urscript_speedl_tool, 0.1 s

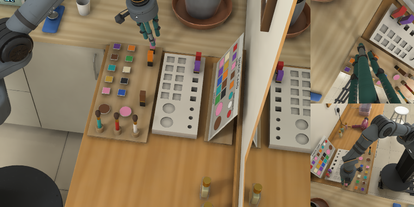R 4 1382 1269, 20 98 6, 91 -16 -39, 35. Base. Camera 1477, 1 82 58, 100 -1 0

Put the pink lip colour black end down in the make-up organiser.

speedl(in_tool([-0.001, -0.004, 0.035, 0.00, 0.00, 0.00]), a=5)
rq_move(185)
set_base([0.000, 0.000, 0.00])
